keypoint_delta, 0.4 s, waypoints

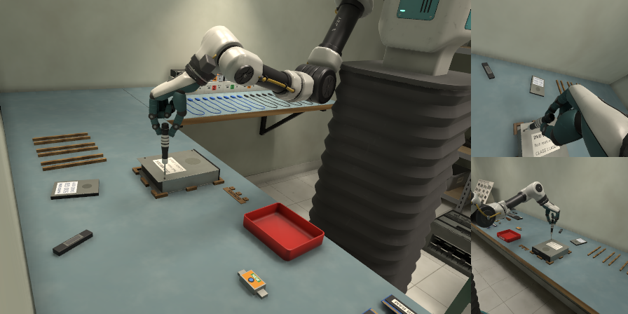R -136 263 729, -5 100 -4, -100 -5 2, 4, tips 15 33 124, 16 60 125, 7 44 67, -9 40 59, -20 38 54. Base. Camera 1226, 4 40 92, 100 -9 0

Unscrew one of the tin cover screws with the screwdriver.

R492502501500499509522499480t501512497i502489496m500500500r500500500l500501500 B500500500
